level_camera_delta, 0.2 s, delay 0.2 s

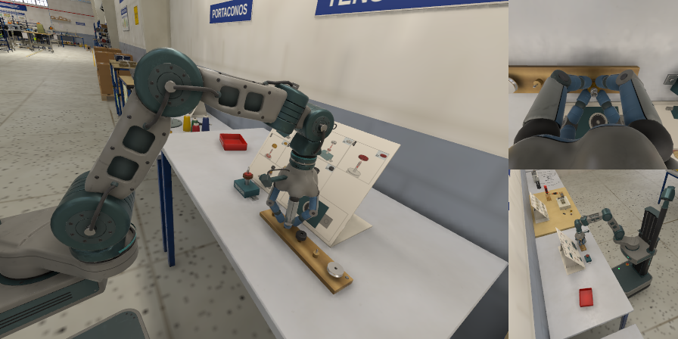R 136 374 489, 0 100 0, 23 0 97, 17, tips 0 -17 156, 19 0 156, 0 19 156, -17 0 156. Base. Camera 415, 5 44 90, 99 -12 0

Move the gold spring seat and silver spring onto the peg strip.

R500509500500500500485t500507497i487500493m501489495r513500493 B500500500
